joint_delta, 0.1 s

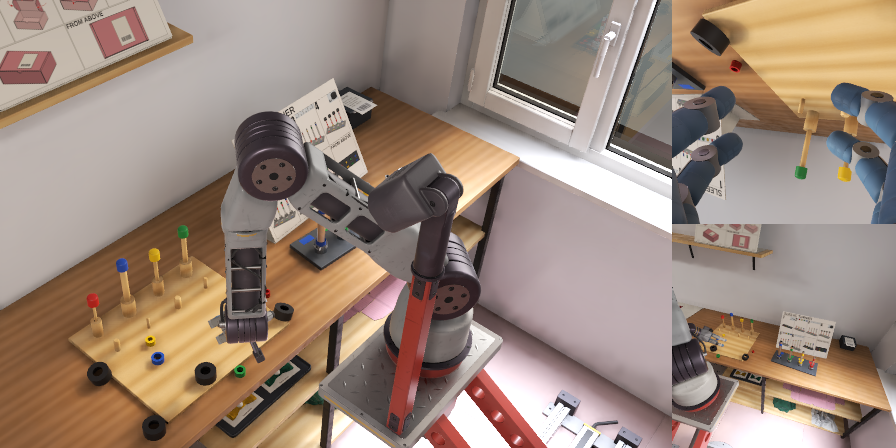R joints -49 42 137 -90 44 68, 617 153 145, 52 -45 -72, 41 88 -26, 62, tips 18 -39 147, 18 39 147, -18 39 146, -18 -39 147. Torso joints 475. Base. Camera -217 962 1425, 45 -61 -65, -77 -64 6

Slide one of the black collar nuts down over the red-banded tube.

R438535500400512679499t500501500 B500500500
